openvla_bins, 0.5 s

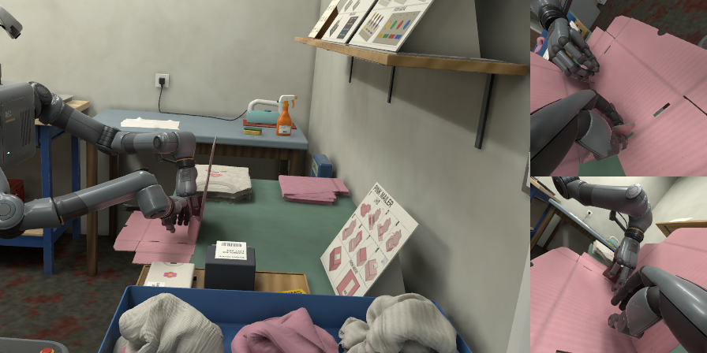R -272 144 1668, 4 74 67, 27 -65 71, 15, tips 16 30 123, 25 61 126, 6 63 125, -14 63 122. L -253 107 1839, 13 83 54, -6 -53 84, 25, tips 17 -36 122, 24 -51 119, 6 -102 124, -13 -46 111. Base. Camera 626, 8 -96 -26

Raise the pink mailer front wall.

48 104 148 127 155 113 124 128 123 128 129 134 127 128 134 127 128 133 127 128 128 128 128 128 128 26 128 128 128 128 128 128 128 128 128 128 128 128 128 128 128
